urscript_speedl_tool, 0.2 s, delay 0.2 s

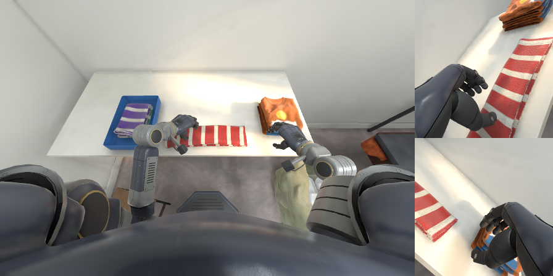R 280 518 276, -10 93 36, -23 -37 90, 45, tips 15 17 124, 21 77 126, 4 76 125, -12 76 122, -28 79 109. L -75 546 321, 12 98 18, -59 22 -78, 46, tips 15 -16 124, 21 -77 126, 4 -77 125, -13 -78 121, -28 -80 109. Base. Head 0 62. Camera 667, 0 88 47, 100 0 0

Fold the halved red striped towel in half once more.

speedl(in_tool([-0.060, -0.021, -0.034, -0.01, 0.05, -0.14]), a=5) # right
rq_move(136) # right
set_thumb([0.000, 0.000, 0.000]) # right
set_index([0.000, 0.000, 0.000]) # right
set_middle([0.000, 0.000, 0.000]) # right
set_ring([0.000, 0.000, 0.000]) # right
set_little([0.000, 0.000, 0.000]) # right
speedl(in_tool([0.080, -0.115, 0.028, -0.11, 0.11, 0.62]), a=5) # left
rq_move(132) # left
set_thumb([0.000, 0.000, 0.000]) # left
set_index([0.000, 0.000, 0.000]) # left
set_middle([0.000, 0.000, 0.000]) # left
set_ring([0.000, 0.000, 0.000]) # left
set_little([0.000, 0.000, 0.000]) # left
set_base([0.000, 0.000, 0.00])
set_head([0.00, 0.00])
